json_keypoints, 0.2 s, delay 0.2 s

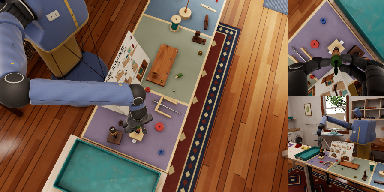R 869 -205 194, 0 0 -100, -49 -87 0, 21, tips 0 -24 158, 15 19 160, -15 19 160. Base. Camera 1058 -456 1430, -20 30 -93, 78 62 3
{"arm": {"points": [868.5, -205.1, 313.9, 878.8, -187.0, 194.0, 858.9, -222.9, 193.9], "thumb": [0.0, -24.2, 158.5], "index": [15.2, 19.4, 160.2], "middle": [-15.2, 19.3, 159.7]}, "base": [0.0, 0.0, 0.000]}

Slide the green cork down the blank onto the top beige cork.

{"arm": {"points": [868.5, -204.4, 298.5, 875.3, -192.5, 178.5, 862.5, -215.6, 178.4], "thumb": [0.0, -18.7, 155.9], "index": [15.2, 14.0, 157.4], "middle": [-15.2, 13.9, 157.0]}}
